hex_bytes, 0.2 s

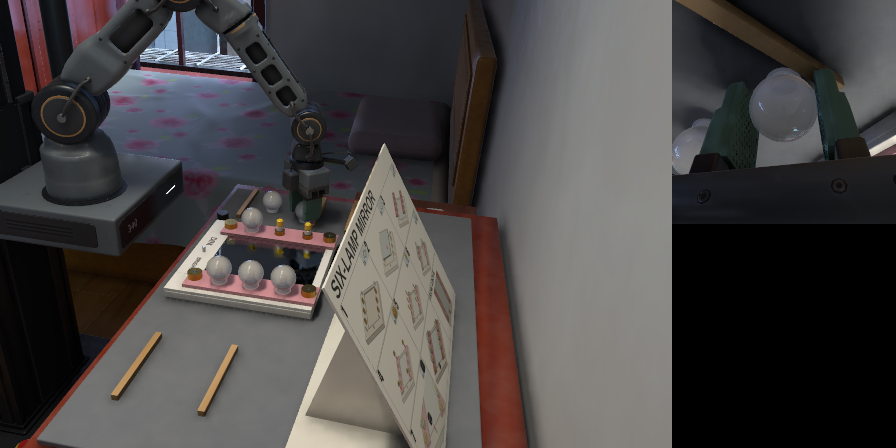R -34 563 1109, -1 100 0, 57 0 -82, 40. Base. Camera 599, 3 47 88, 100 -6 0

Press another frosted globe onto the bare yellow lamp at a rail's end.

7F88127A67FF80081DAA6800800800
